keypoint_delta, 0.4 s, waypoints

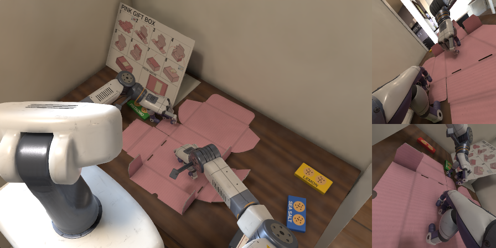R -15 1107 663, 1 100 1, -52 0 85, 31, tips 13 15 107, 16 78 107, 6 44 74, -10 40 66, -21 39 59. L -87 1095 854, 34 93 -13, -86 37 36, 35, tips 14 -12 109, 16 -79 108, 6 -44 74, -10 -40 66, -21 -39 60. Base. Camera 1866, -1 79 61, 100 1 0

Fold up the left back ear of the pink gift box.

R501519497498501496493500503t506497504i500502500m500500500r500500501l500500500 L515483493510494492479509505t504491497i500500500m500500500r500500500l500500500 B500500500
